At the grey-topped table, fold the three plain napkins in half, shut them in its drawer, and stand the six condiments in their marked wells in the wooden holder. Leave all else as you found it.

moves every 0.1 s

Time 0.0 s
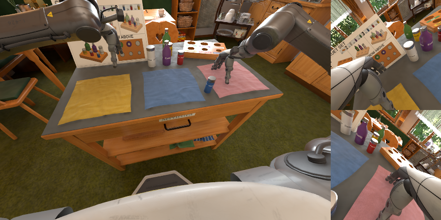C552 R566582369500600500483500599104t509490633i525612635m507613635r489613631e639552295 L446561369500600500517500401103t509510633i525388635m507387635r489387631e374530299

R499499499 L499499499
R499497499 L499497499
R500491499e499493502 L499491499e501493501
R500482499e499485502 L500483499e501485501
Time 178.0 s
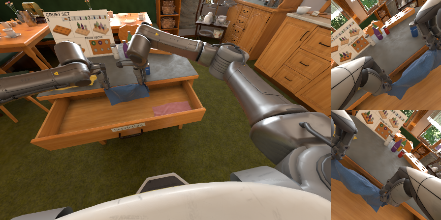C552 R462603379502600494472506596000t517541635i526554636m505553635r489552631e555555345 L417603369501600494514494401000t517457635i526446636m505449634r489448631e358552281

R501520500499500500500t504534484 L500520499499500500500t504467484
R501519500499500500500t504534484 L501519499498500500500t504467484
R501519499498500500500t504534484 L501518499t504467484
R501517497498500499500t504534484e497515498 L502517497498500500500t504467484e502507502
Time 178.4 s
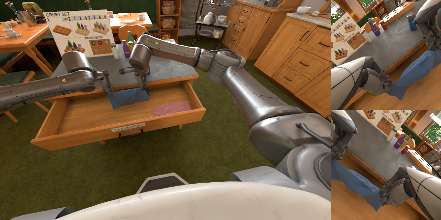C552 R462612379502600492472508596000t517541635i526554636m505553635r489552631e555560344 L416611369501600492514491401000t517457635i526446636m505449634r489448631e359556281

R502516494498500499500t504534484 L502516494498500499500t504467484e501504501
R503515490497500499500t504534484 L503514491498500499500t504467484e501504501
R504514488497500500500t504534484 L503514488497500500500t504467484e500507499
R504513486497500499500t504534484 L504513486496500500500t504467484
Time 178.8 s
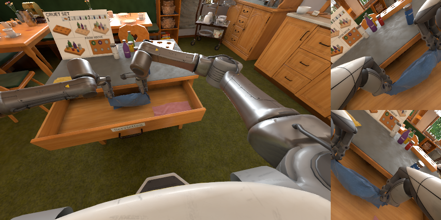C552 R463618376504599488472513595000t517541635i526554636m505553635r489552631e555565343 L417618366502599488514488402000t517457635i526445636m505449634r489448631e359558281

R504514485497500499500t504534484 L504513485496500500500t504467484
R504513485496500499500t504534484 L504514485496500500500t504467484
R504513486496500499500t504534484 L503514486496500499500t504467484
R504514486496500499500t504534484 L504513486496500499500t504467484
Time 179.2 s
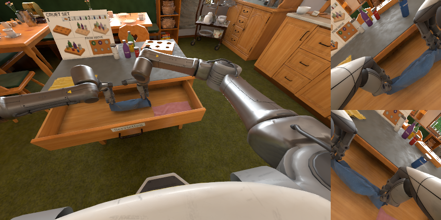C552 R464624370505598483472518594000t517541635i526554636m505553635r489552631e556568343 L419624360503598482514482403000t517457635i526445636m505449634r489448631e358561280

R504514485496500499500t504534484 L504513485496500499500t504467484
R504513484496500499500t504534484 L504513484496500500500t504467484
R504512484496500499500t504534484 L504513484496500500500t504467484
R505513484496500499500t504534484 L505512484496500500500t504467484
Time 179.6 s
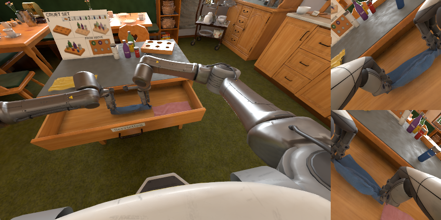C552 R466630364507597478472523593000t517541635i526554636m505553635r489552631e557571342 L420630354503597477514477404000t517457635i526445636m505449634r489448631e358563278

R505513484496500499500t504534484 L505512484496500499500t504467484
R504512483496500499500t504534484 L505512483496500499500t504467484
R504512482497500499500t504534484 L504512482497500500500t504467484
R504512482497500499500t504534484 L504511482497500500500t504467484
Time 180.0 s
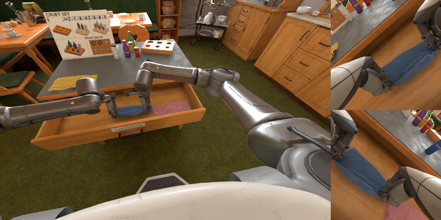C552 R467635357508596473473528592000t517541635i526554636m505553635r489552631e558575341 L422635347504596472514472405000t517457635i526445636m505449634r489448631e357565276

R505511483497500499500t504534484 L504511483497500500500t504467484
R504509484497500499500t504534484 L505509484497500500500t504467485
R504508485497500499500t504534484 L504508485497500500500t504467485
R504506485t504534484 L504507485497500499500t504467485
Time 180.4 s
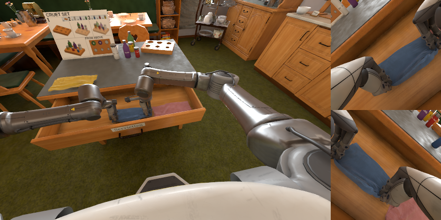C552 R469640350510595469473532591000t517541635i526554636m505553635r489552631e558578340 L423640340504595468514468406000t517457635i526445636m504449634r489448631e357568275

R504505486498500500500t504534484e502509497 L504505486t504467484
R503503491t504534484 L503502491499500500500t504467484
R502501496499500500500t504534484 Lt504467484
R501499499t504534484 Lt504467484
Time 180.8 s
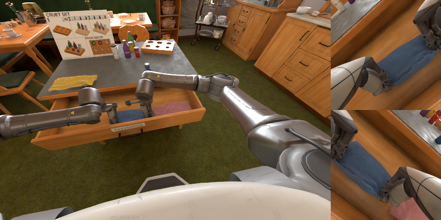C552 R469641347510594467473534590000t517541635i526554636m505553635r489552631e559580340 L424641336505594466514466407000t517457635i526445636m504449634r489448631e356569274

Rt504534484 Lt504467484
Rt504534484 Lt504467484
Rt504534484 Lt504467484
R501499498499500500500t504530486i495484492m501494496r500502500 L501498498499500500500t503471487i495517493m501506497r500498500
R501498497497500499500t501513494i498498498m501505499r500508501 L501497497497500499500t501488494i498503498m501495500r499488502
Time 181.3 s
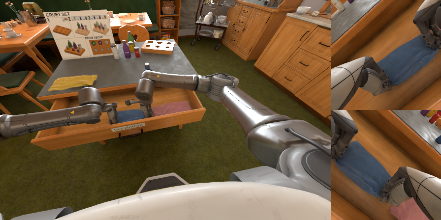C552 R470641346510594466474535590000t517542635i522556636m506554635r489553631e559580340 L424641336505594465514465407000t517456635i522443636m505449634r489447631e356568274

R501497495495500498500t498493499i500513500m501511500r500522502 L501497496495500499500t498508499i501488499m501484501r500486500
R501496495494500498500t498485500i502511499m500515501r500517501 L502496495494500499500t497517500i503488499m501482501r500483501e502491507
R501496495494500499500t497482501i501517499m500515501r500509499 L502496494493500500500t497519501i501482498m501486500r500490499e503492508
R502496495493500499500t498490501i501510500m500510501r500505498 L502497494493500500500t498511500i501489499m501490500r500492499
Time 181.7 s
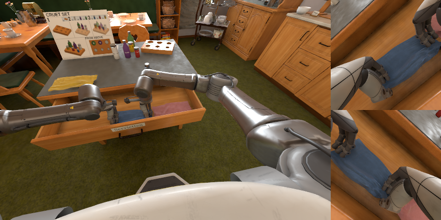C552 R470640344512590458474543586027t515528634i525572635m507571635r489571632e558580340 L424640334506590457513456411027t515472634i525428635m506430635r489429632e356566275

R502497494493500498500t500497500i500505500m500505500 L502497495493500499500t500503500i500496500m500495501
R502497495494500498500r500503500 L501496496494500499500
R501495497t500501500 L501494497t500499500
R501491498 L501491498499500500500
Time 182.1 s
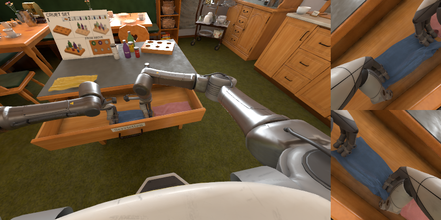C552 R470639342514587452475550583031t515527634i525574635m507574635r489574631e557580340 L425639332507587451513450414030t515473634i525426635m506426636r489426631e357564277

R501488499 L501487499
R501484500 L501484500
R501482502 L501482501
R500480504 L500480503
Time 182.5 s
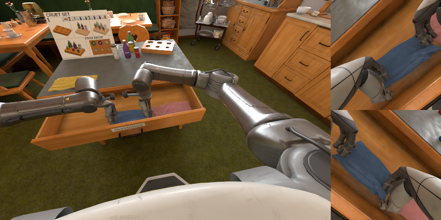C552 R470632343514587453476549583030t515527634i525574635m507574635r489574631e557576341 L424632333507587451513450414030t515472634i525426635m506426636r489426631e357561277

R499478506502500501500 L499478507502500501500
R498476510504500501500 L499476511504500501500
R499474513505500501500e498488503 L498474514506500501500
R498472517506500502500 L498472516507500501500
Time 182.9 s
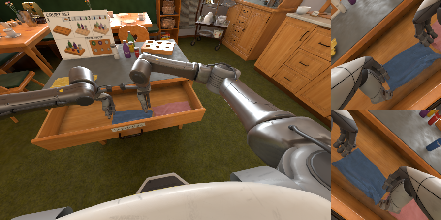C552 R469623348513590457475545586030t515528634i525574635m507574635r489574631e557571342 L423623338507590457513456411030t515472634i525427635m506426636r489426631e356556277

R498477514505500502500 L498477513505500501500
R500488507503500501500 L500487507
R501496501 L500496502501500500500
hold
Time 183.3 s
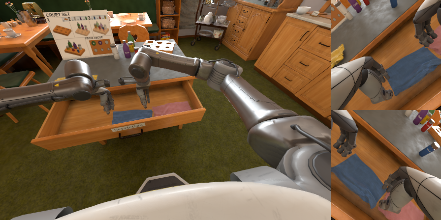C552 R469618351512591461474541587030t515528634i525574635m507574635r489574631e557567343 L423618341506591460513459410030t515472634i525427635m506426636r489426631e356554278

hold
R497488506503500501500t499497500i500503500m500503500r500503500 L498488505502500500500t499504500i500496500m500496499r500496500
R494477512505500501500t499494500i500506500m500506500r500506500 L494477512504500501500t499505500i500495500m500495499r500495500
R492471516506500501500m500506500r500506500 L491471516506500501500m500496500
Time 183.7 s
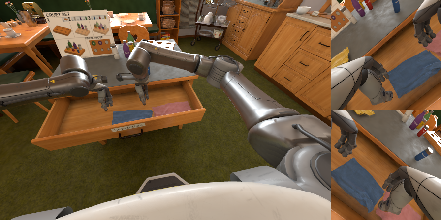C552 R467613355511593465474537589038t514524634i525578635m507578635r489579631e556564344 L421613344506593463514463408037t514476634i525422635m506422635r489422631e356552277

R491473517506500502500 L491473517506500501500
R491476518506500502500e495492501 L491476518506500501500e501488501
R491480519506500502500e492490501 L491479519506500501500
R490485520506500502500e490488501 L490484520507500501500
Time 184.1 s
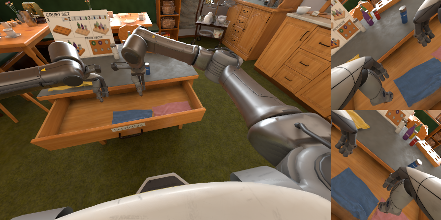C552 R462604363508596472473529592042t514522634i525580635m507580635r489581631e552559344 L417604352505596471514471405039t514477634i525422635m506421635r489421631e356547277

R489489521506500502500 L489489521507500501500
R489494521507500502500 L489495521507500502500
R490497522507500502500 L490497522507500501500
R490499524507500502500 L489498523507500501500
